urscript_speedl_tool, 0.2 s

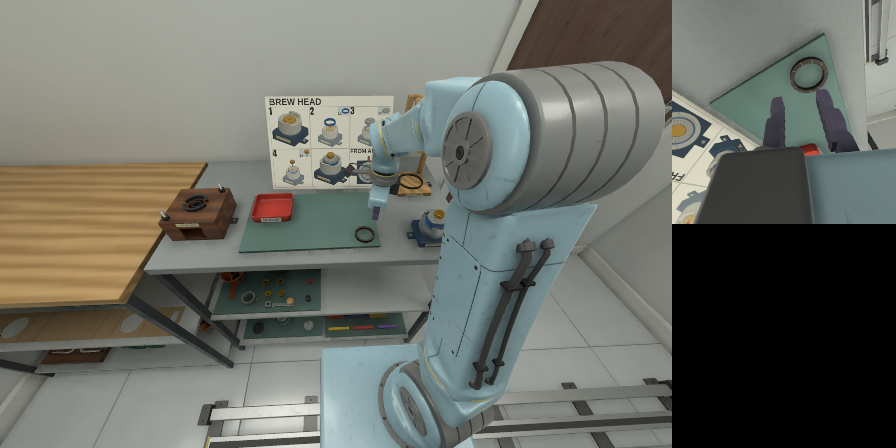R 114 417 454, -1 100 -1, -26 -1 -97, 32. Base. Camera 516, 0 73 68, 100 0 0

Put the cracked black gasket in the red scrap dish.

speedl(in_tool([-0.093, 0.011, 0.091, 0.02, 0.01, -0.64]), a=5)
rq_move(141)
set_base([0.000, 0.000, 0.00])
